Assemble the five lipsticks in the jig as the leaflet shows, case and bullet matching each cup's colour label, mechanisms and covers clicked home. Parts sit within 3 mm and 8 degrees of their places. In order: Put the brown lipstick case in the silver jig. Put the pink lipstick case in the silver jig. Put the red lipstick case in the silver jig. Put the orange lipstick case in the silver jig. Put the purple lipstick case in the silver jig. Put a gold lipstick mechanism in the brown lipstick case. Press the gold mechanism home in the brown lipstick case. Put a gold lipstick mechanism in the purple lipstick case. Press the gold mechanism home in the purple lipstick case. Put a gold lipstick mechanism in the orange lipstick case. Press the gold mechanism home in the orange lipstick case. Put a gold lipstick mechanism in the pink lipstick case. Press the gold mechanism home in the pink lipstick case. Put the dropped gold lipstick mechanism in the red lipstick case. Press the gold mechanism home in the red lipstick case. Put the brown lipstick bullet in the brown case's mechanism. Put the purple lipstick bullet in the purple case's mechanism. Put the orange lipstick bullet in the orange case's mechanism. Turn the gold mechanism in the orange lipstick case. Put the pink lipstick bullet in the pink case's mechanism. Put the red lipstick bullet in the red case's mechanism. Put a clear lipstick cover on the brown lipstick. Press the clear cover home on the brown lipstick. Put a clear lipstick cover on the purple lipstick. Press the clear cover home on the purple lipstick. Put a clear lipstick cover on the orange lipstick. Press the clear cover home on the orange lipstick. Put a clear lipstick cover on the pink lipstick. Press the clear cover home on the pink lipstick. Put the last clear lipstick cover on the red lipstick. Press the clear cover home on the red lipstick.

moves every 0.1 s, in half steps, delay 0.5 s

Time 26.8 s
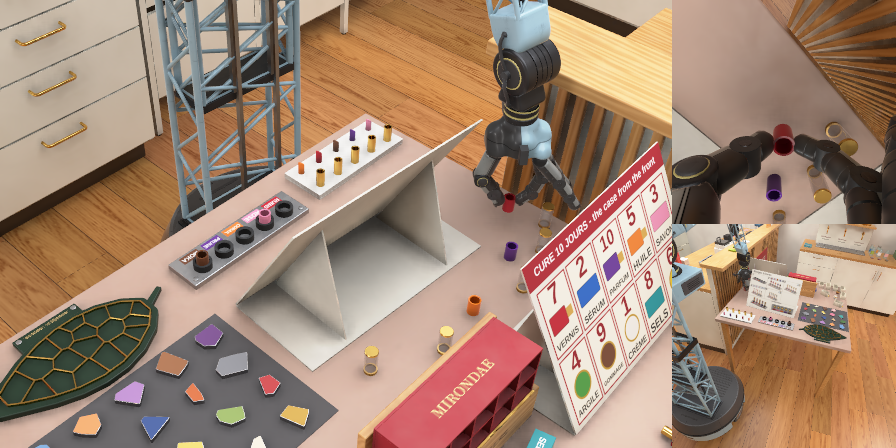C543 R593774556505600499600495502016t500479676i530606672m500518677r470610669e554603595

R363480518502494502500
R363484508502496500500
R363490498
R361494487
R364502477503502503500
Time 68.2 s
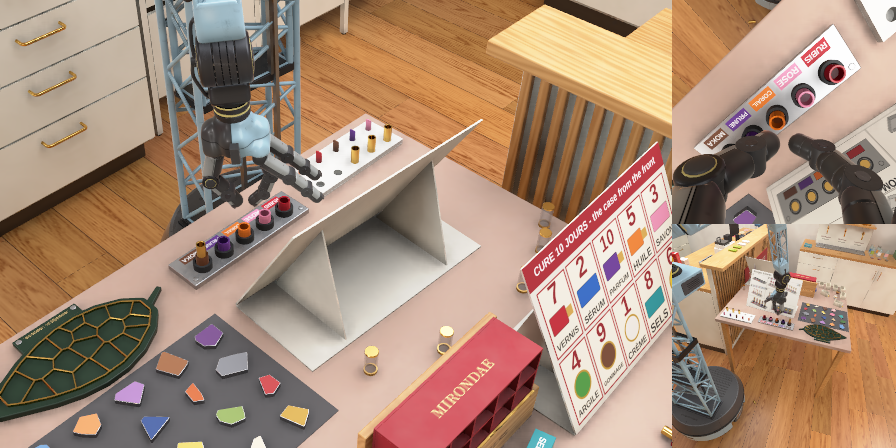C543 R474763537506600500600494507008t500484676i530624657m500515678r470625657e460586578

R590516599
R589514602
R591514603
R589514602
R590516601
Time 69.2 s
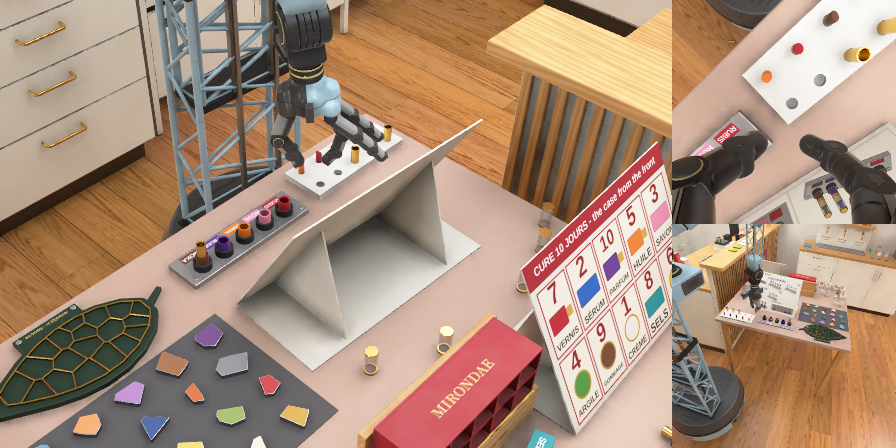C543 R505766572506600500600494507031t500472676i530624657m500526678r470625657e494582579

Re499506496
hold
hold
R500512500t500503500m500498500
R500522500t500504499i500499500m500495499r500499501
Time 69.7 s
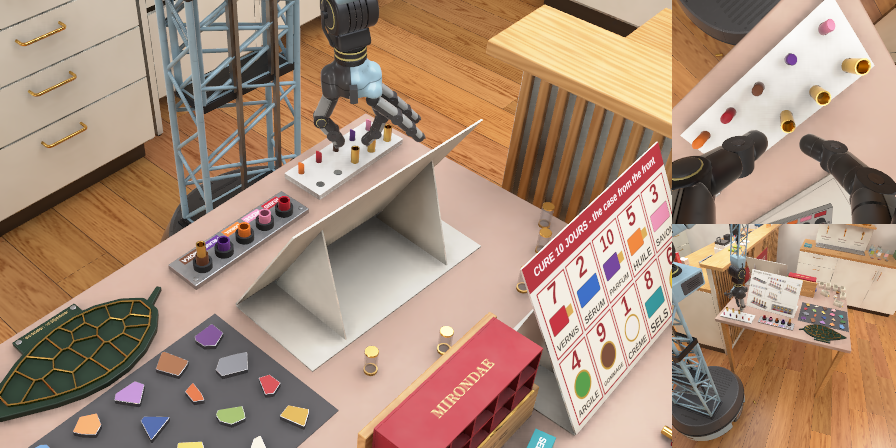C543 R523771592506600500600494507031t500472676i530624657m500526678r470625657e517586582

R502530500t500502500i500500499m500498500r500500501
R502528498t500504500i500501499m500496500
R500524500t500505500m500495500
R498518500t500505500
Rt500505500m500495500r500501499
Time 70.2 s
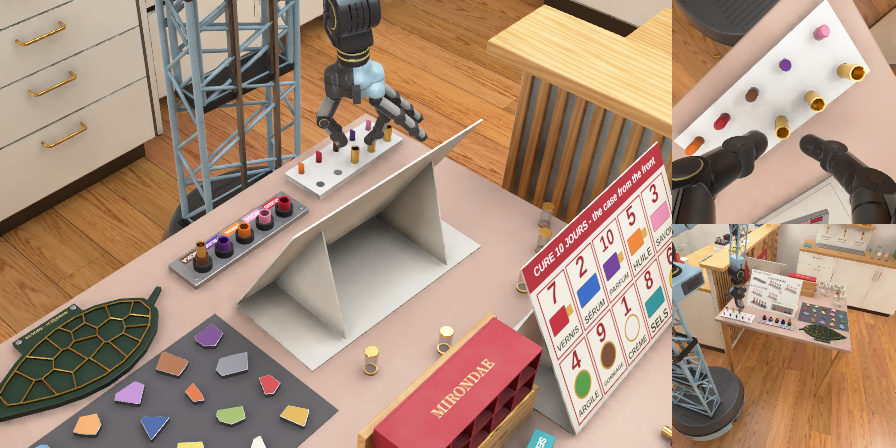C543 R523772593506600500600494507030t500472676i530624657m500526678r470625657e517588581

Rt500505500m500495500
Rt500501500m500499500
Rt500503499i500497502m500495498r500499500
R500498500t500506497i500493506m500490495r500496503
R500484500t500507497i500493506m500488495r500493506
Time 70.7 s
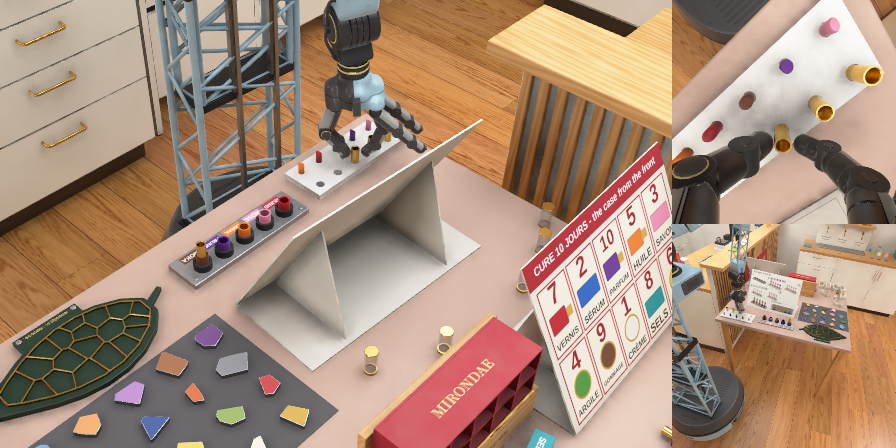C543 R524779593506600500600494507018t500478676i530625656m500519678r470624658e519595578

R500468498i500492506r500493505
R492460490t500507497i500492506r500494504
R477462476i500492506r500495503
R452466448i500492505r500492505
R431466423i500492505r500492505
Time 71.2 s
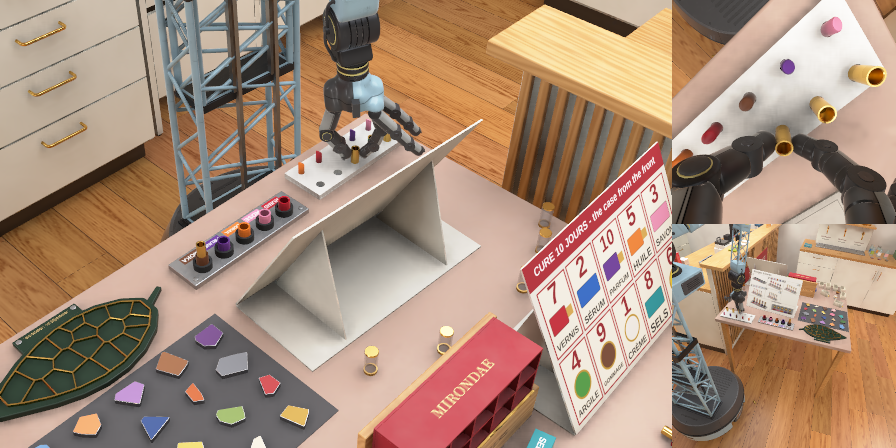C543 R523779593506600500600494507012t500481676i530622659m500516678r470619662e519595578

R416466409t500507498i500492505r500492505
R412466402i500492505r500494503
R412470402i500492504
R412474400
R410482399i500495502r500497501
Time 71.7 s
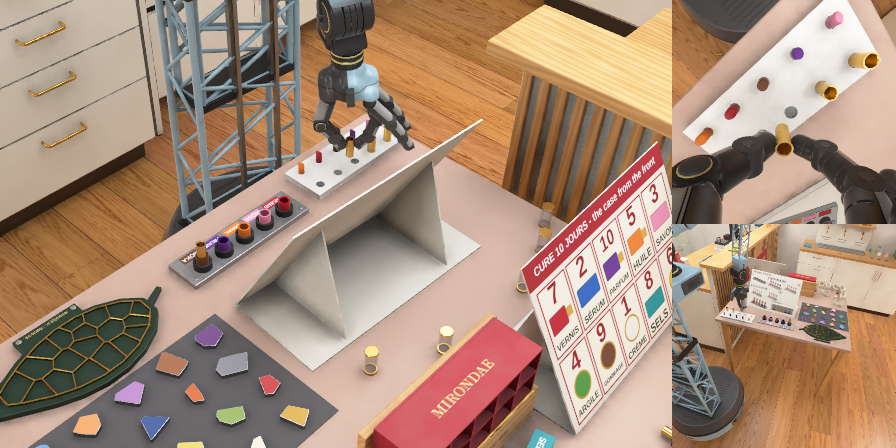C543 R519770587506600500600494507011t500481675i530610668m500516677r470609669e511586581

R409490397500500500500
R409500397i500497501r500496502
R408508399e414536489
R414516402e425544487
R420522410e434550485
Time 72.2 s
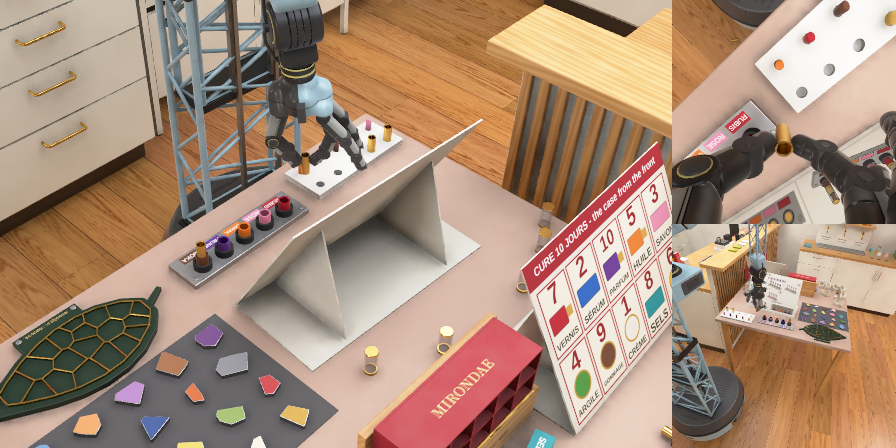C543 R497762563506600500600494507011t500481676i530598675m500516677r470600674e483579580

R439524433e452546487
R461524456e472536487
R482516480e492520492
hold
hold
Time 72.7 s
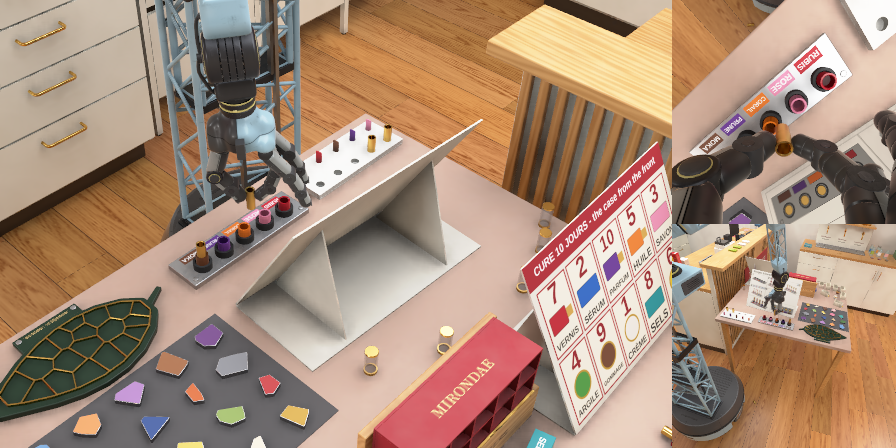C543 R474763537506600501600494507011t500481676i530594676m500516677r470595676e459586578

hold
hold
hold
R500506502
R500510502
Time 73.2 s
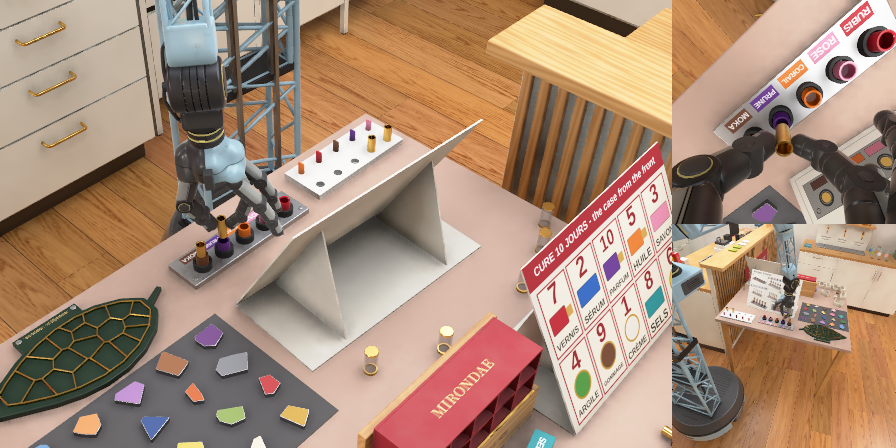C543 R464767526506600501600494507011t500481676i530594676m500516677r470595676e452594575

R500516500
R500518500
R500520500
R500520500
R500518500
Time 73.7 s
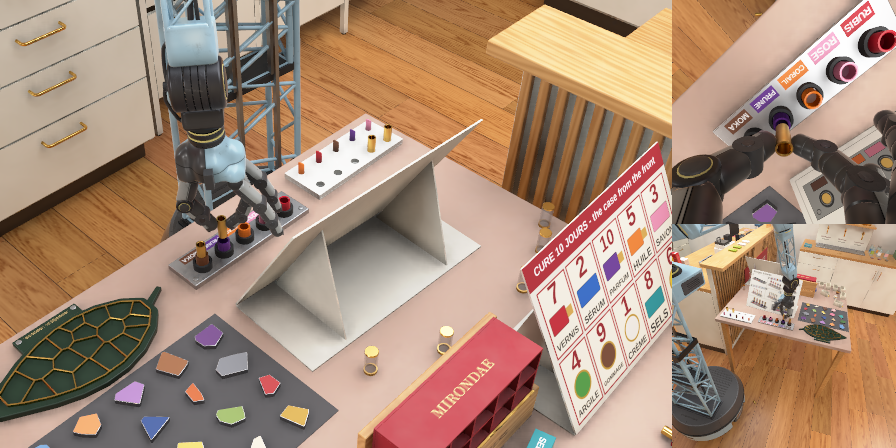C543 R464768527506600500600494507011t500481676i530594676m500516677r470595676e452594575

R500514500
hold
hold
hold
hold
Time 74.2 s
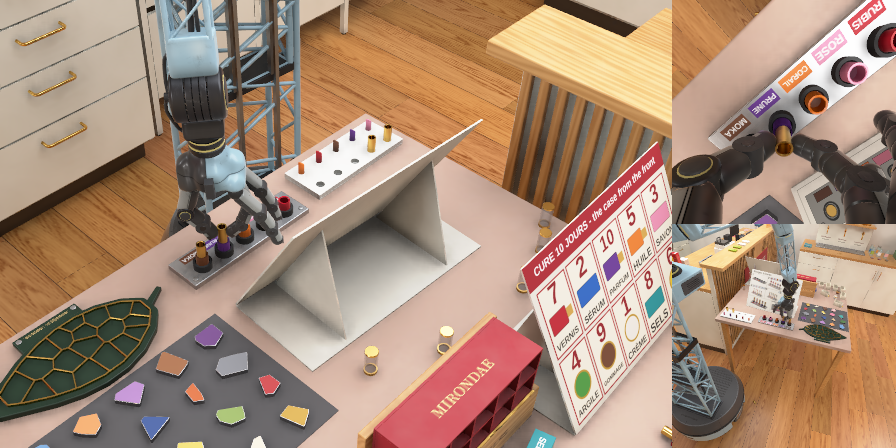C543 R464773527506600501600494507011t500481676i530594676m500516677r470595676e452598573

Rt500504499m500495499
R500498500500498500500t500499500m500499500
Rm500501500
Rt500499500
Rt500501500m500499500
Rt500501500i500502499m500499500r500502499
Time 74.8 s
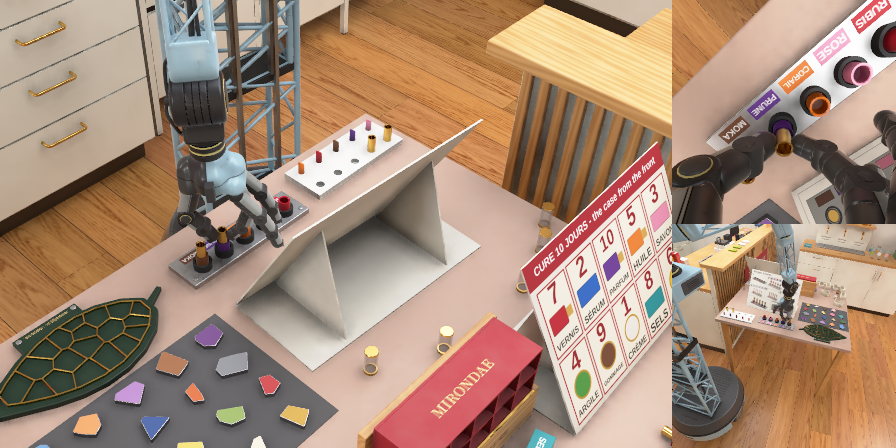C543 R464774526506600500600494507011t500481676i530594676m500516677r470595676e452599573

Rt500497500m500503500
Rt500496499m500504499
Rt500496499
Rt500498500i500512494m500502500r500512493
R502496500i500516491r500517490
R502482500i500520488r500519488
R502468500i500517488r500517488
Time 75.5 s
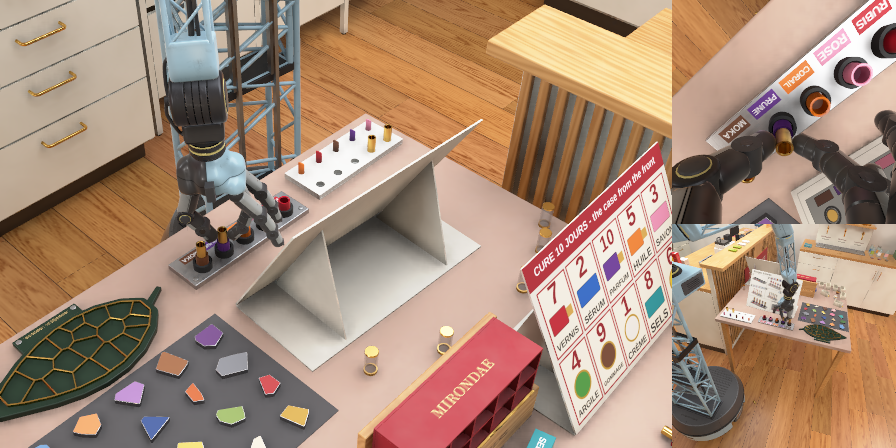C543 R464774526506600501599494508015t500479676i530595675m500518678r470596676e452599573

R508462502i500513491r500512491
R516468504500500500500i500508494r500507494
R526480504r500503497
R528494502i500501499
R522506501
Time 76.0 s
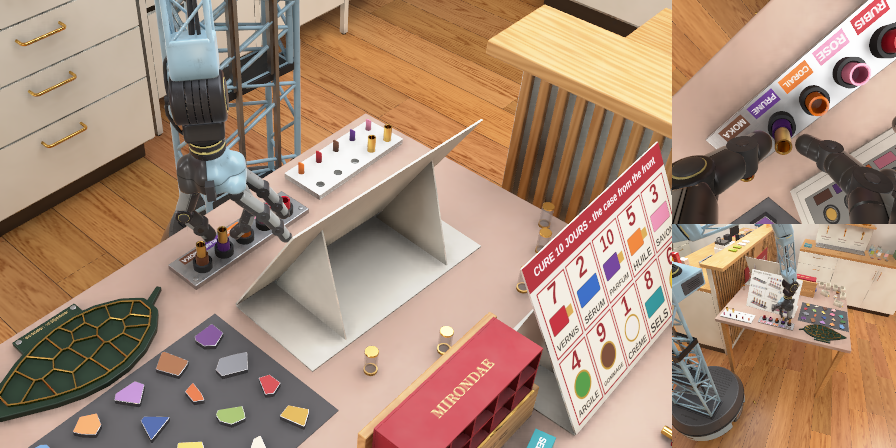C543 R464773526506600501599494508022t500476676i530611667m500522678r470612667e452598573

R510514500
R502522500i500502498
R500524500
R503522503t500498501
hold
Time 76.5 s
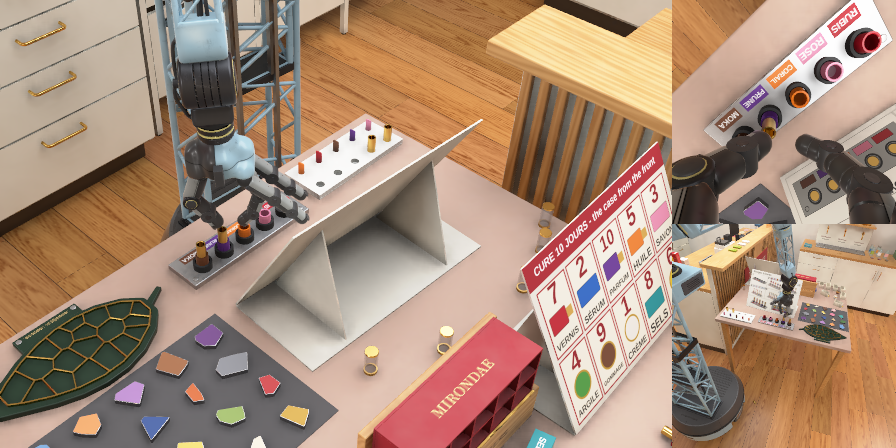C543 R469766527506600500599494508022t500476676i530624657m500522678r470624658e455592575

Rt500495503
Rt500494503
R503514505t500491503m500503500
R503500505t500488503m500504500
R505484507t500488503m500504500
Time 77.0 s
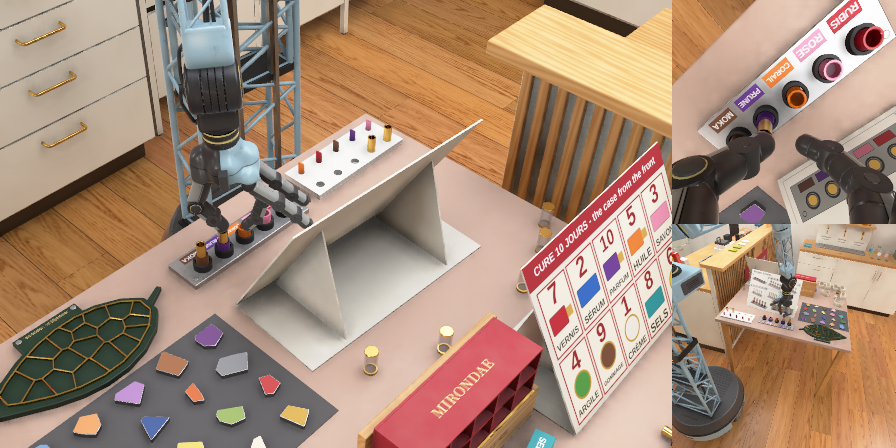C543 R469769527505600500600495508019t500479674i530623659m500522678r470624657e458594574

R516480520t500490503
R534480541t500497500
R560492569t500503499
R577502594
R587508606t500504499
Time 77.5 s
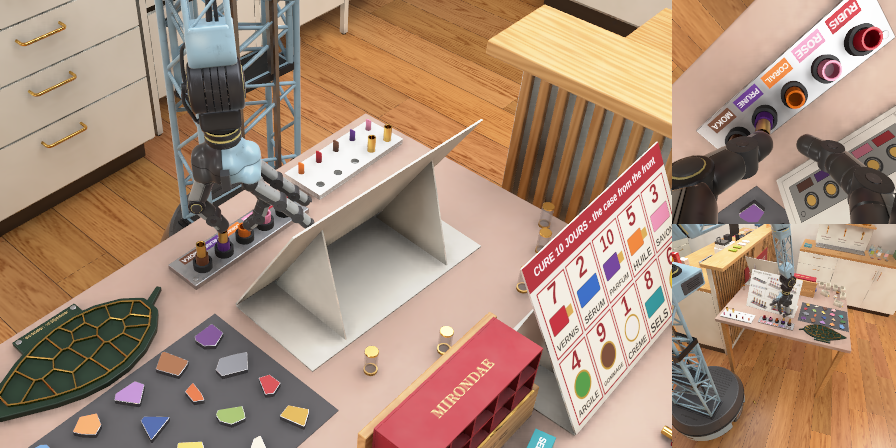C543 R470768527505600500600495508025t500475675i530623659m500524678r470624657e458593574

R590506611
R592504611
R590502609
R592502611
R590504611
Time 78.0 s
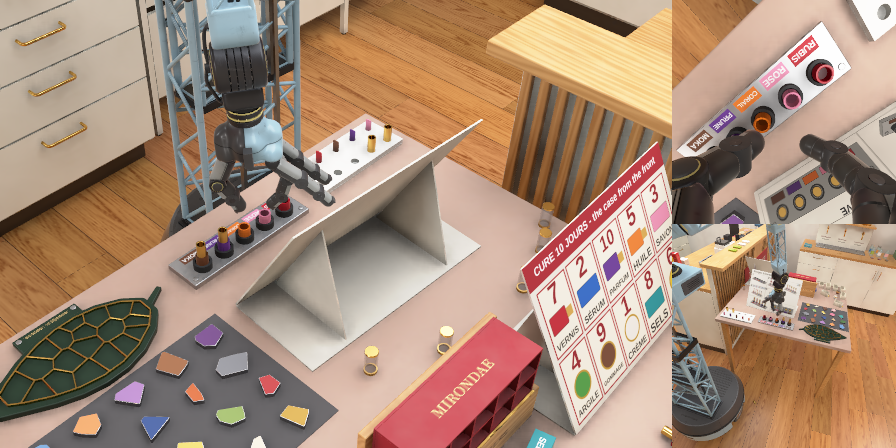C543 R481766540506600500599494508033t500469676i530623659m500526678r470624657e466587576

R592506611
R590508609
R587510606e605512524
R582514599e597518524
R561518575502502500500e578522518
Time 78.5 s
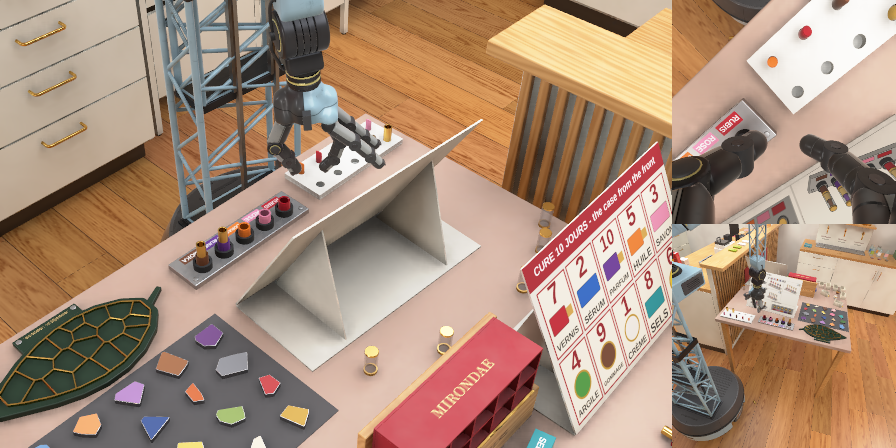C543 R504767568506600500599494508031t500471676i530623659m500526678r470624657e492582578

R542518551e555522511
R519512523500500498500e524514503
Re504506499
R500500500
hold
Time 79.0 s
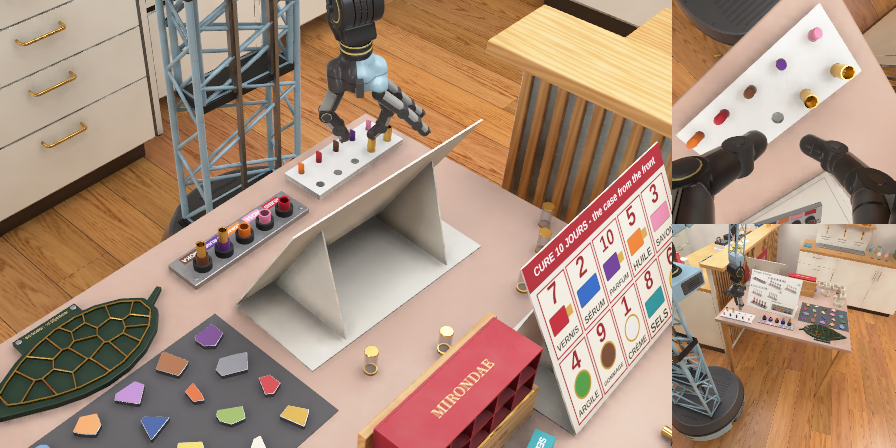C543 R526769595506600500600494508031t500471676i530623659m500526678r470624657e521584585

hold
hold
R500510500i500502498
R502522500t500503499i500501499m500496499r500499501
R502532500t500501500i500502498m500499500r500501500
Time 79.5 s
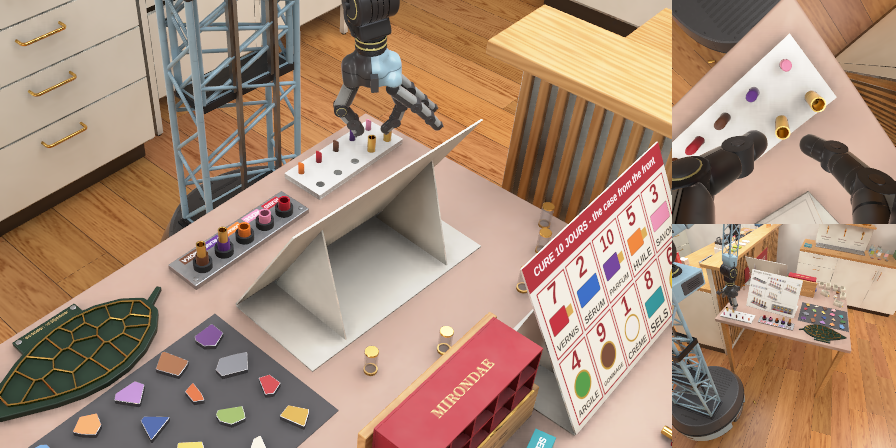C543 R532771602506600500600494507031t500471676i530623659m500526678r470624657e528587586

R500530500t500505500m500496500
R500524502t500507501m500494501
R500516500t500510500m500491500
R500510500t500502499i500502498m500497499r500499501
Rt500506498i500499500m500492497r500495504
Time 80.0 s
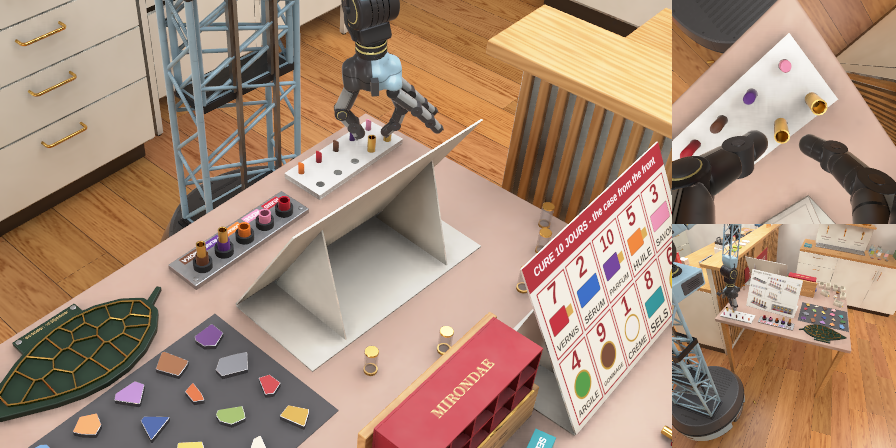C543 R532774602506600500600494507029t500472676i530622659m500524677r470624657e529590585

Rt500501500i500503497m500498500r500499500
Rt500504499i500502498m500495499r500498501
R500496500t500507498i500500499m500491497r500494505
R500484500t500508498i500495504m500489496
R498468498i500494505r500492506
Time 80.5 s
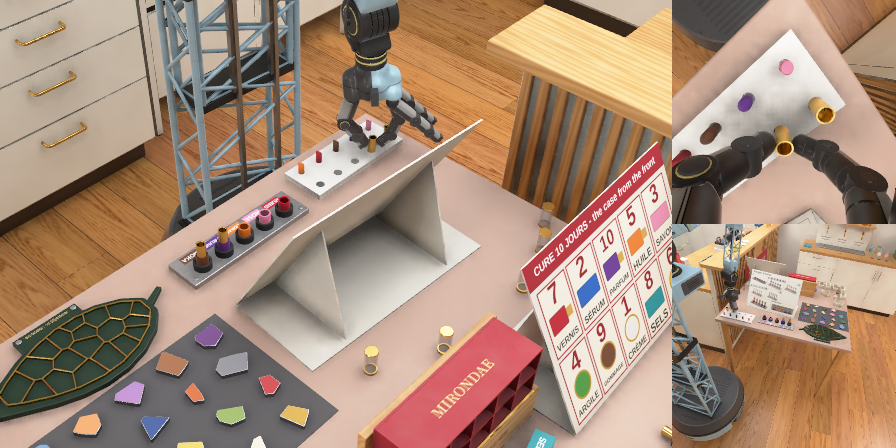C543 R532779602506600501600494507015t500479676i530622660m500518677r470625657e530596583

R490462490t500507498i500495504r500492506
R477462476i500496502r500492505
R454466449m500489496r500492505
R431466423i500498501r500492505
R416466409r500492505
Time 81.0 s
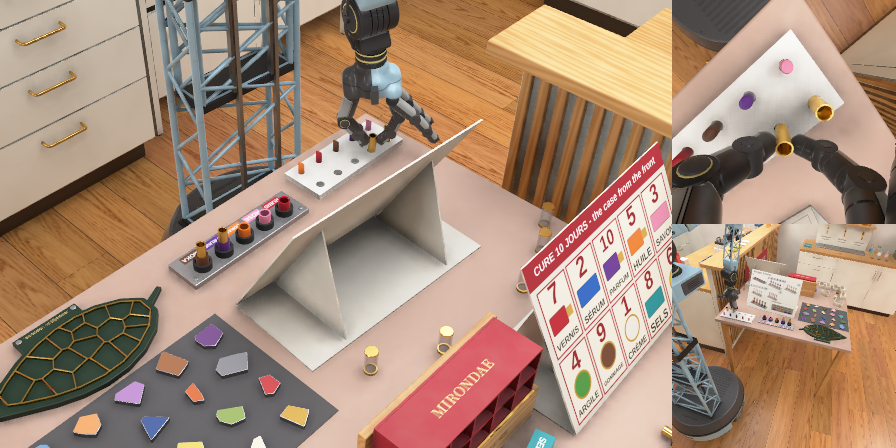C543 R532777602506600500600494507012t500481675i530614666m500516677r470617663e530594583

R410466401r500492505
R410470399r500492504
R410474400
R410482399
R409490397r500498501
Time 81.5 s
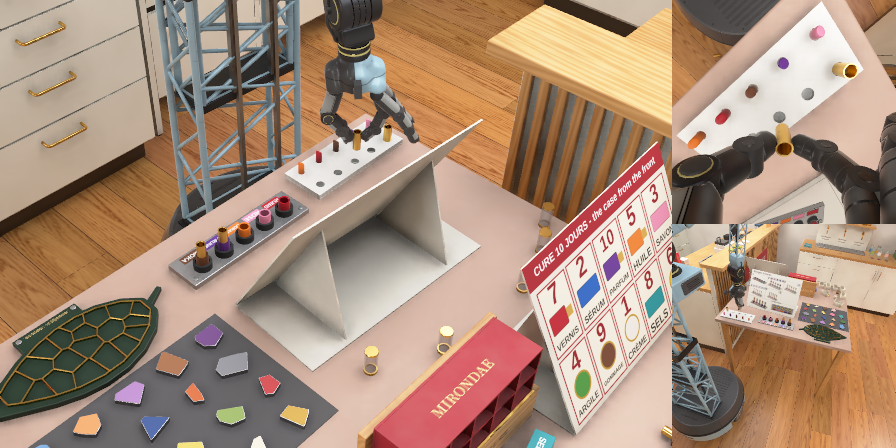C543 R522768590506600500600494508011t500481676i530604673m500516677r470605671e517584584

R408500399e402516488
R410508399
R414516402
R418522410
R438524430
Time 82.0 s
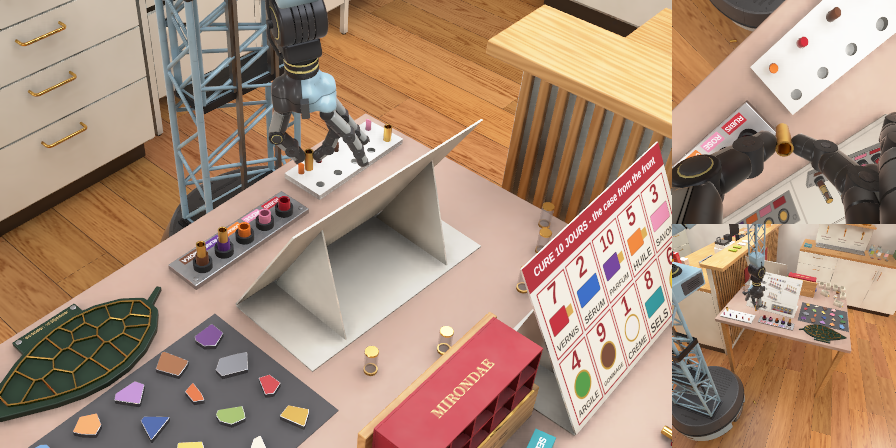C543 R498761564506600501600494508011t500481676i530603673m500516677r470596676e487578581

R461524456
R484516480
hold
hold
hold
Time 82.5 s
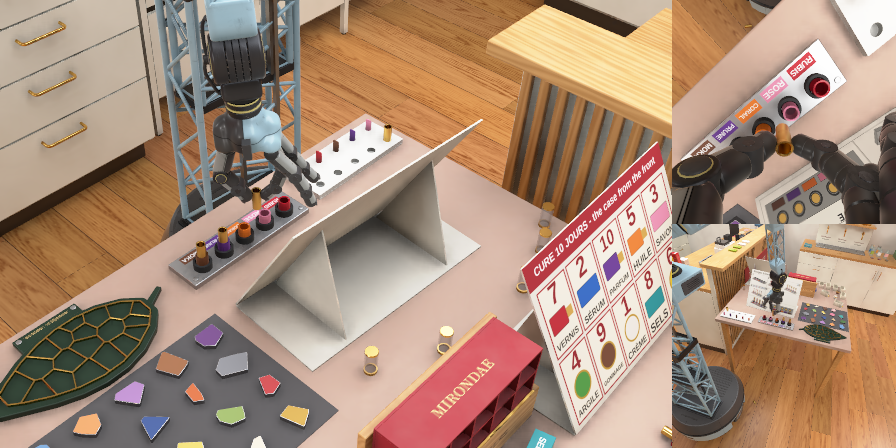C543 R476765540507600501600493507011t500481676i530603673m500516677r470595676e463585577

hold
R500504500
R498510500
R498516500
R500518500
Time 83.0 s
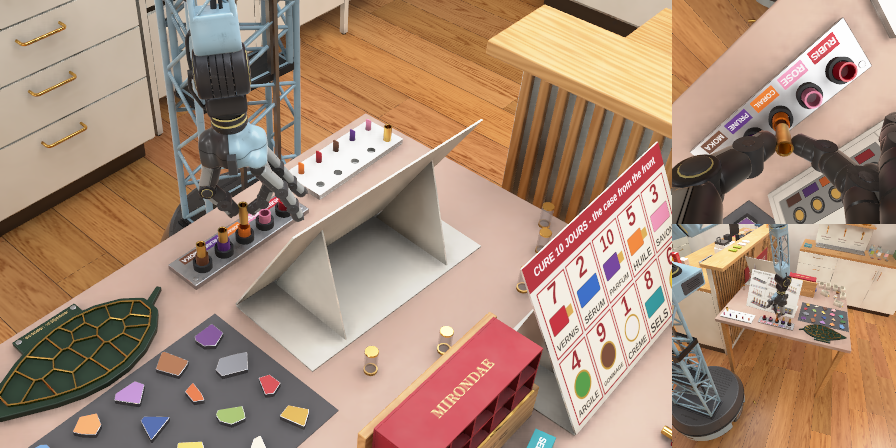C543 R473767536506600501600494507011t500481676i530603673m500516677r470595676e458590576

R500520500
R500520502
R500518502
R500514502
R500506500
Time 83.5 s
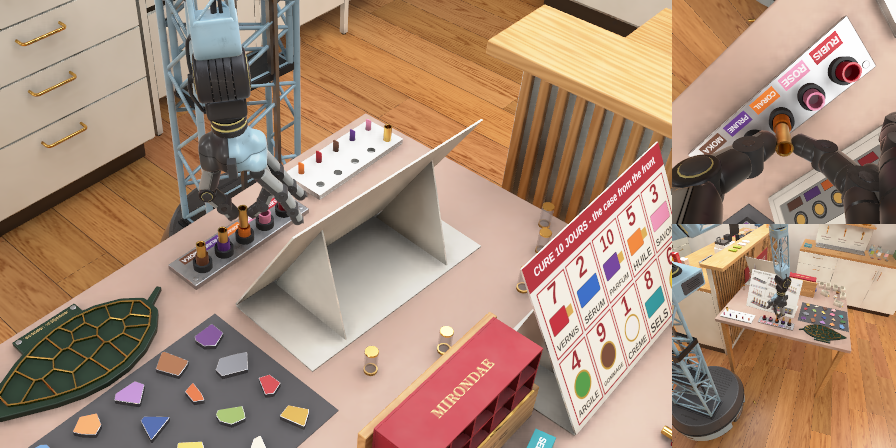C543 R472770536506600501600494507011t500481676i530603673m500516677r470595676e458592575

hold
hold
hold
Rt500503499i500503499m500495499
R500498500500498500500t500499500i500501500m500499500
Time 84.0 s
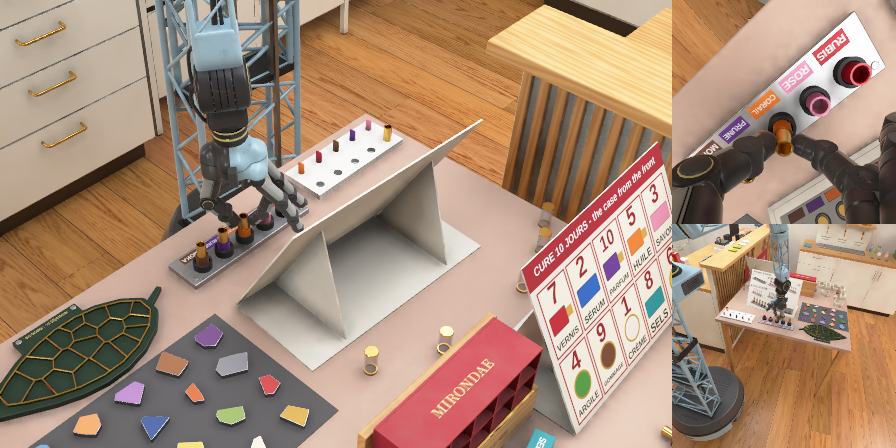C543 R472774536506600501600494507011t500481676i530603673m500516677r470595676e458596573

Rm500501500
Rt500499500
Rt500501500m500499500
Rt500500499i500502499m500499500r500502499
Rt500496500i500504498m500503500r500504498
Rt500495500m500504499
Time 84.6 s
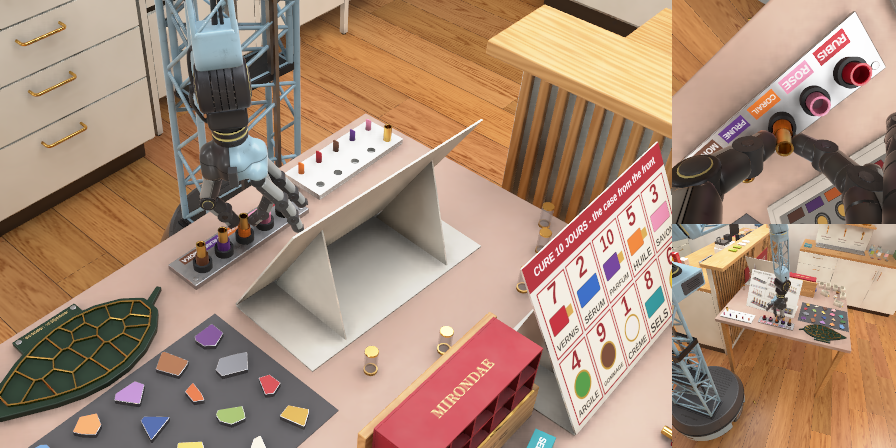C543 R472774536506600500599494508013t500480676i530605672m500517678r470595676e458596573

hold
Rt500498500i500509494m500502500r500513493
R500496500i500515489r500518489
R500484500i500512492r500517489
R502470500r500514490
R508464502i500506495r500510492
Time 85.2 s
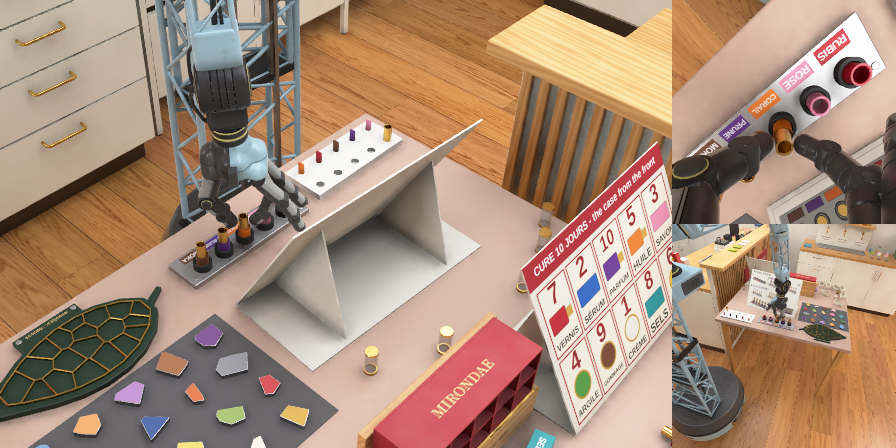C543 R472774536506600501599494508020t500476676i530605672m500520677r470598675e458595573

R518468504i500508493
R526478502r500503497
R530492503r500502498
R522506501
R512516501i500501499
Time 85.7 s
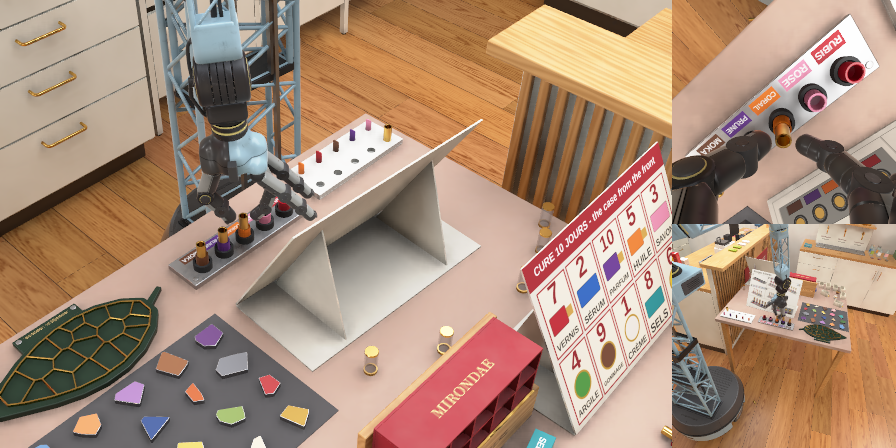C543 R473770536506600500599494508023t500475676i530617664m500522678r470620661e458593574

R502522500
R500522500
R502520502
Rt500497502
Rt500496503
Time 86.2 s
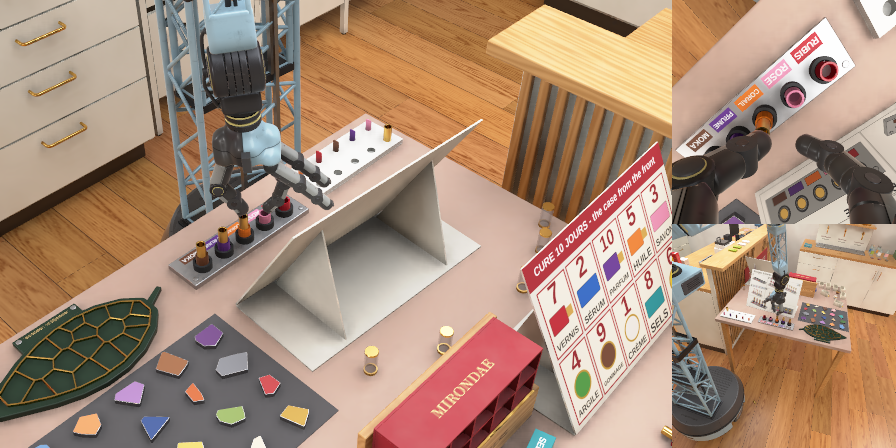C543 R478767536506600500599494508023t500475676i530624657m500522678r470624657e462589575

Rt500495503
R503514503t500491503m500503500
R503500503t500488504m500504501
R505484507t500487504
R515478522t500489503m500502500
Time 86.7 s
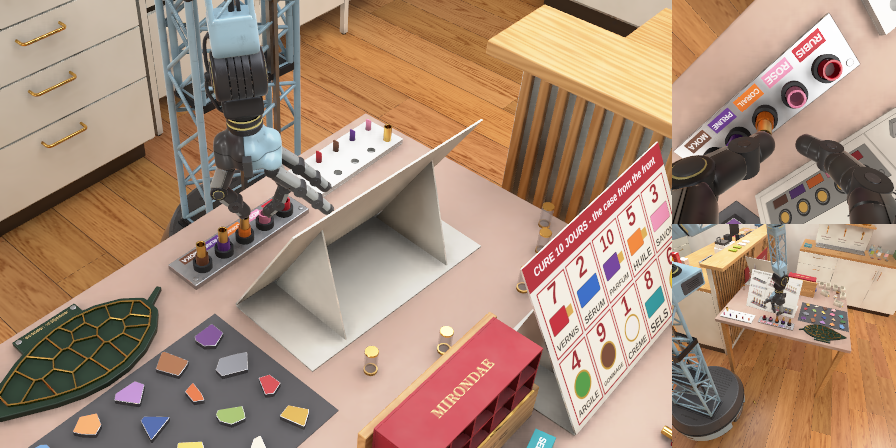C543 R478769536505600500600495508019t500479674i530625657m500522678r470624657e464591574

R533482543t500497501m500501500
R558494569t500503499
R578504592t500505498
R589506606
R592504609
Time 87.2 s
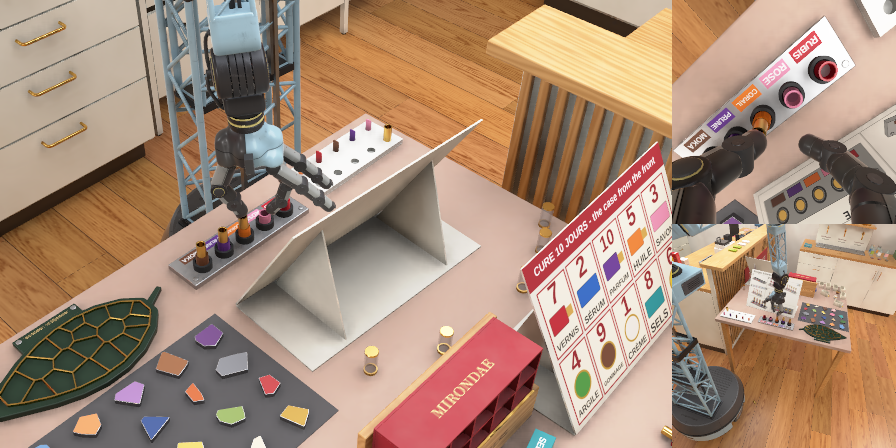C543 R479767537506600500599494508033t500469677i530625657m500525678r470624657e464589575

R590502611
R592504611
R590504611
R592504609
R590504609e616504531
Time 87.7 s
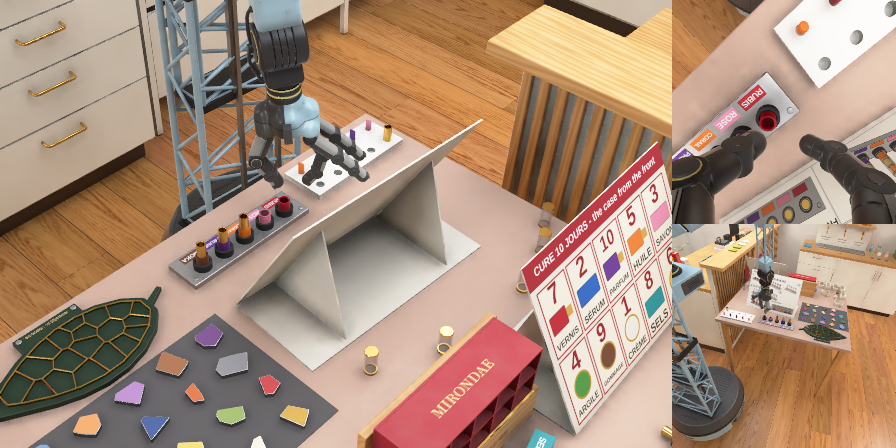C543 R496766557506600500599494508032t500471676i530625657m500526678r470624657e478584577

R590508609e615510534
R588510608502502500500e612516538
R582514601e608520539
R562516578500500500500e585522532
R540518550e555524519
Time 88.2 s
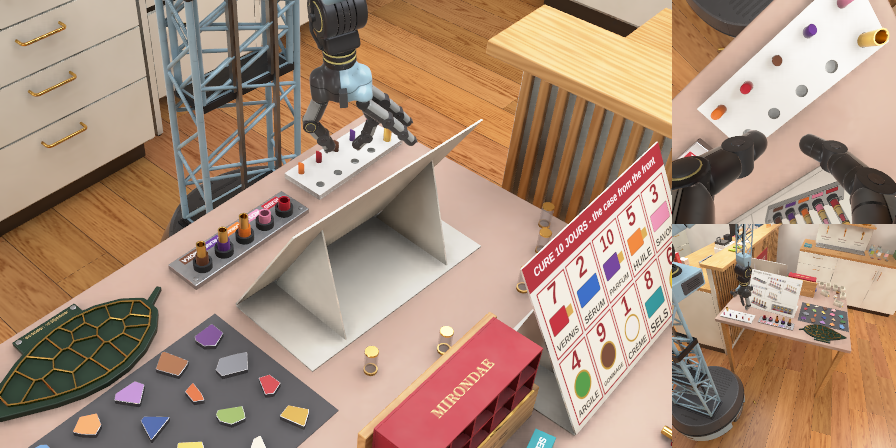C543 R520767585506600500599494508031t500471676i530625657m500526678r470624657e508582582

R519512523
R506506508
hold
hold
R498510498t500502500m500498500
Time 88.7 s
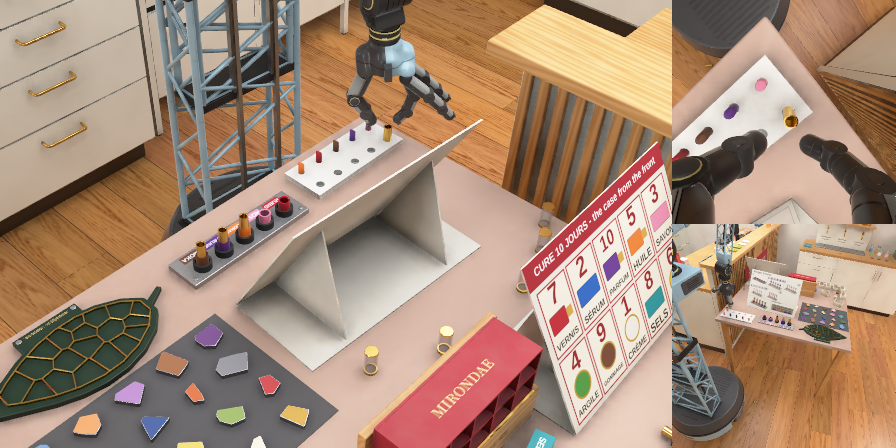C543 R539770609506600500600494507031t500471676i530625657m500526678r470624657e536586591

R500522500m500497499
R500530500t500505499i500496504m500492498r500496503
R500532500t500503500i500501500m500497500r500501500
R498526500t500505500m500497501
R498518500t500507500i500501499m500497501
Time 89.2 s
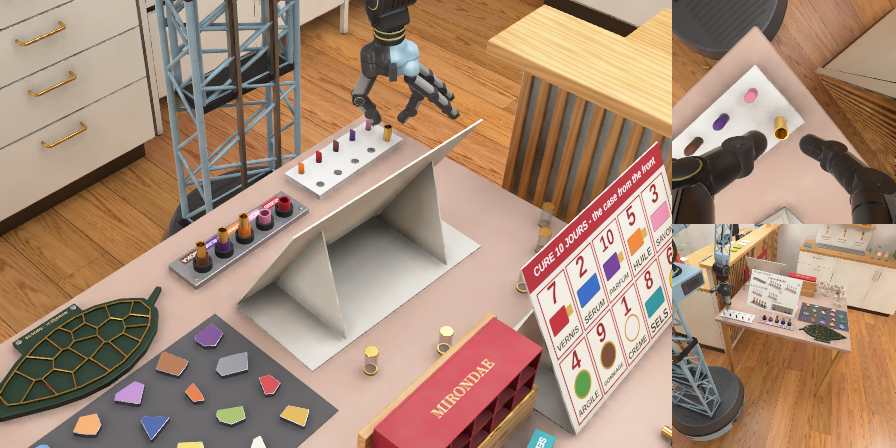C543 R541772611506600500600494507031t500471676i530625657m500526678r470624657e539588592

R500508500t500504500m500496500
Rt500505500m500495500
Rt500504500m500496500
R500500500t500502499i500501499m500497498r500499501
R500498500t500504498i500499501m500492496r500494505
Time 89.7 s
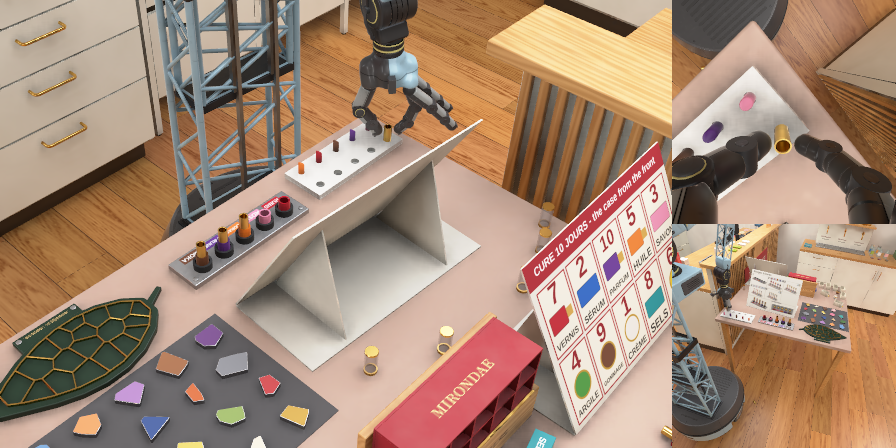C543 R541779611506600501600494507021t500476676i530624658m500520678r470624657e541595589

R500484500t500506497i500494505m500488495r500493506
R498468498i500491507m500490496r500492506
R490460490t500507498i500491507m500490497r500492506
R477462476i500492506r500492506
R454466449i500492505r500492505
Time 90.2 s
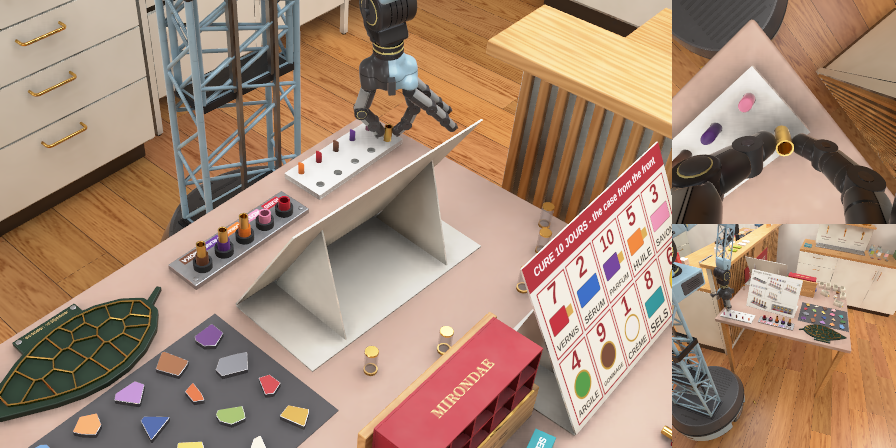C543 R541779611506600500600494507013t500480676i530622659m500517678r470624657e541596589

R433466423i500493504r500492505
R417466407i500495503m500489496r500492505
R412466402i500493504r500492505
R410470401i500493504r500492505
R410474399r500492504
